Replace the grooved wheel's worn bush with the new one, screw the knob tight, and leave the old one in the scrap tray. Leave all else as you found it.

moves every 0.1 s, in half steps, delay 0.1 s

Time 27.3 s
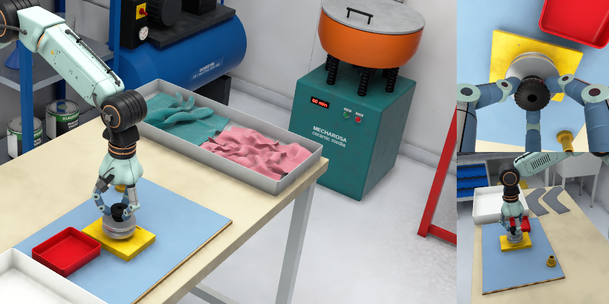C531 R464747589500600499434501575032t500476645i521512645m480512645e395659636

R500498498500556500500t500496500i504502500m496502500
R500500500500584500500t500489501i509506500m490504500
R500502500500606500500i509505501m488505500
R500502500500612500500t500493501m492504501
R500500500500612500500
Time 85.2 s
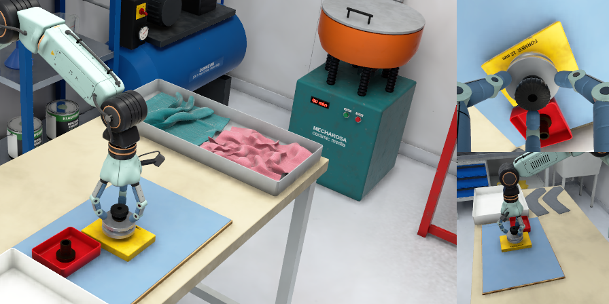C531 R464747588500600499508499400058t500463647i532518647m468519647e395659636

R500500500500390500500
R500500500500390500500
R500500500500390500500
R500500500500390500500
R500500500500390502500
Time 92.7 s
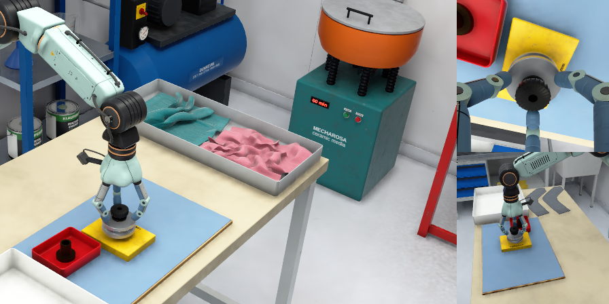C531 R464748588501600500563500577055t500465647i531518647m470518647e395659636

R500500500500390500500t500506499i493496498m508495498
R500500500500392500500t500505500i495497500m504497500
R500500500498408500500i496498499m503498499
R500500500498430500500t500512496i485491494m515491494
R500500500500460500500t500504500i497498500m504498500
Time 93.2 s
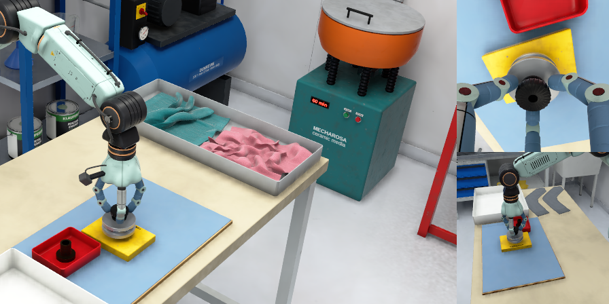C531 R464748588501600499475501597040t500473646i524514646m476514646e395659636

R500500500500492500500t500499500i501501501m498501501
R500500500500526500500t500512496i487492495m514493494
R500502500500556500500t500525488i471483482m530483481
R500500500500584500500t500533481i462479471m538478470
R500500500500600500500t500526486i468483478m531480478
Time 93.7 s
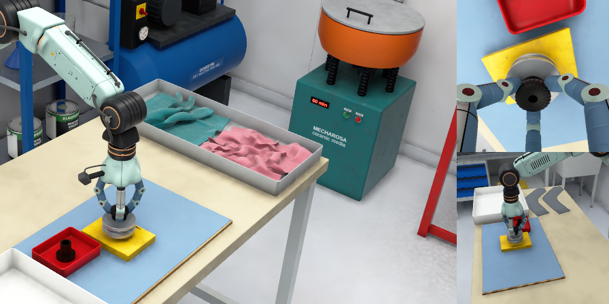C531 R464748588500600499493501600031t500477646i521511645m480513645e395659636

R500500500500608500500t500522489i471486482m527482482
R500498500500610500500t500524487i468485479m530480478
R500500500500610500500t500527484i465483474m533478474
R500500500500610498500t500529483i463483472m535477472
R502498500500610498500
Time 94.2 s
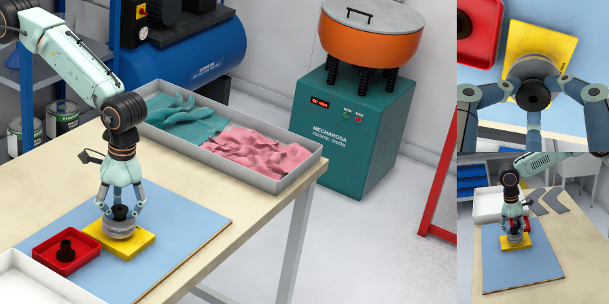C531 R464748588500600499581500559031t500477645i521510645m480513645e395659636

R502498500500610500500
R502498498500610500500i463483472m535476471
R500498498500610500500
R500498498500610498500
R500498498500610498500
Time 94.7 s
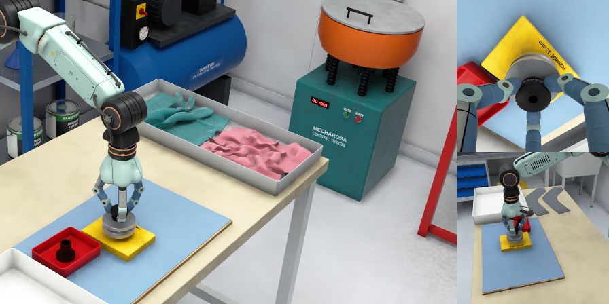C531 R464748589500600499592500460031t500477645i521511645m480513645e395659636

R500498498500608500500
R500498498500610500500i462484472
R500498498500610500500
R498498498500610498500
R498498498500610498500
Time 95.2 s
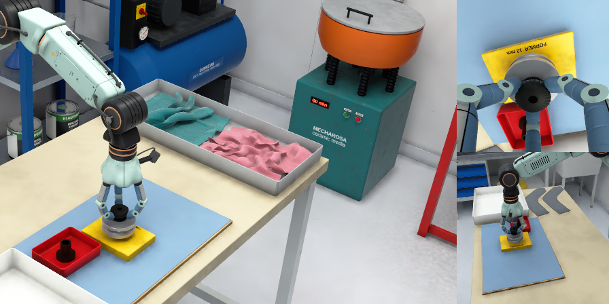C531 R464748589500600500513500401031t500477645i520511645m479512645e395660636

R498498498500608500500
R498498498500608500500
R498498500500610500500
R498498500500612500500
R498498500500610500500
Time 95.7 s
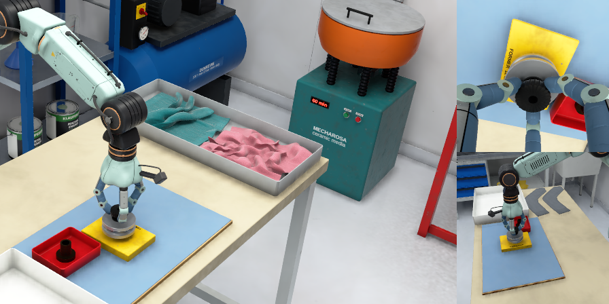C531 R464748588501600500422500438031t500477645i520511645m479512645e395660636

R498498500500608500500
R498498502500606500500
R498498502500592500500
R498498502500572500500i462485472
R498498502500540500500
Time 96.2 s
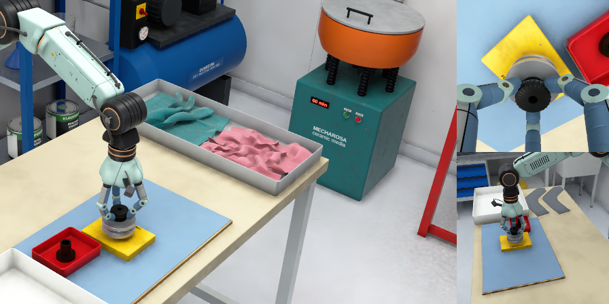C531 R464748588501600500403501526031t500477645i520511645m479512645e395660635

R500498502500514500500
hold
hold
Rt500515493i479491489m520486489
R500498502500494500500t500501500i499500500m501500500
R500498502500470500500t500498500i502501500m498501500
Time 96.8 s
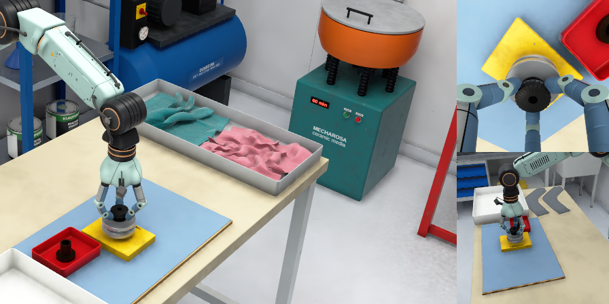C531 R464748588501600500407501537031t500477645i520512645m479512645e395660635

R500500502500442500500t500496500i503502500m497502500
R500500502500418500500t500490500i509505500m492505500
R500500502500400500500t500488501i511506501m491506501
R500500500498392500500t500491501i508504501m493504501
R500500500498390500500
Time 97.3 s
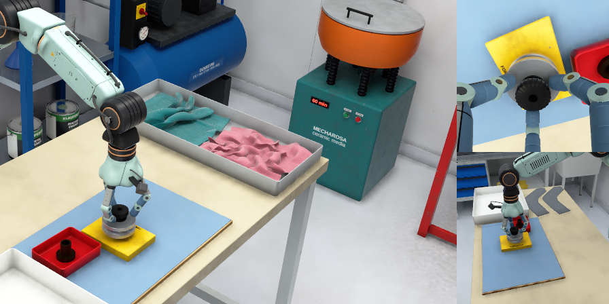C531 R464748589501600500402501479049t500467646i528516646m472516646e395659636

R500500500500392500500
R500500500500392500500
R500500498500390500500
R500500498500392500500
R500500500500392500500
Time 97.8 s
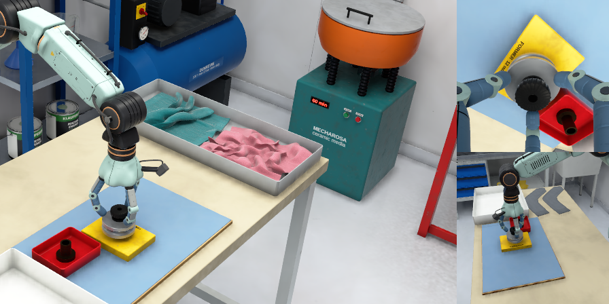C531 R464748588501600500468500405057t500463647i531518646m468518647e395659636

R500500500500390500500
R500500500500392500500
R500500500500392502500
R500500500498392500500
R500500500500390500500
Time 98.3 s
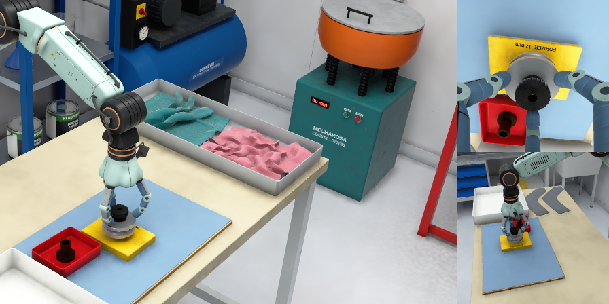C531 R464748588500600500564500423057t500463647i531518646m468518647e395660635

R500500500500390500500
R500500500500390500500
R500500500500390500500
R500500500500392500500
R500500500498390500500
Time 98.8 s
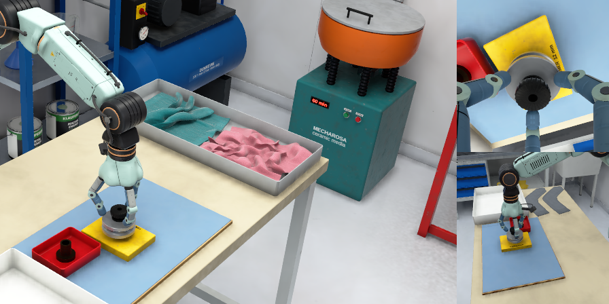C531 R464748588501600500599499516057t500463647i531518646m468518647e395659635

R500500500498390500500t500505500i496498500m504498500
R500500500500390502500
R500500500500390502500t500501500i499500500m501499500
R500500500500392500500t500507498i491495498m510495497
R500500500500394500500t500505500i497498500m504498500
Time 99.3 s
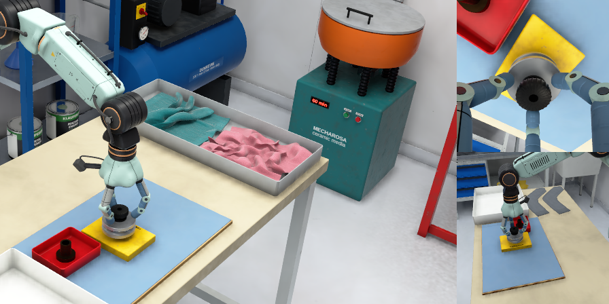C531 R464748588500600500537500593050t500467647i528516646m471516647e395660635

R500500500500408500500t500511500i491494500m509495500
R500500500500430500500t500504499i494496499m506497499
R500500500500462500500t500517493i478488489m522487489
R500500500500492500500t500526485i467480476m534481476
R500500500500526500500t500530483i463477471m537479471
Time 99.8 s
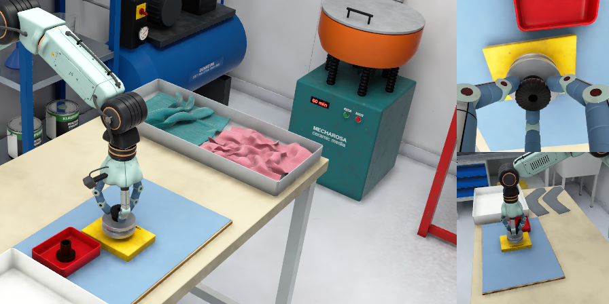C531 R464748588500600500465500594034t500475645i521513646m478512646e395660635

R500498498500556500500t500526485i467479475m534481475
R500498498500584500500t500520490i473483483m526483483
R500498498500604500500
R500498500500616500500t500523488i469481479m530481479
R500500500500616500500t500527485i466479474m533479475
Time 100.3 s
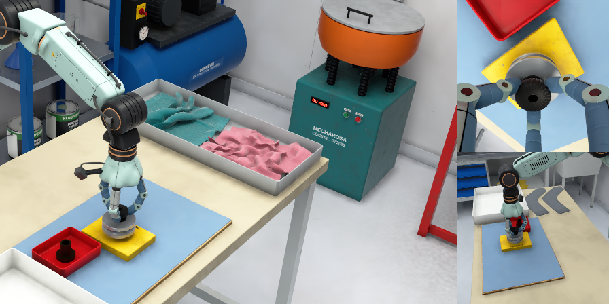C531 R464748588500600500524500597031t500477644i521512645m480512645e395660635

R500500500500616500500t500528484i464478472m534478473
R498500500500616500500
R500500500500616500500
R500500500500616500500
R500500500500616500500
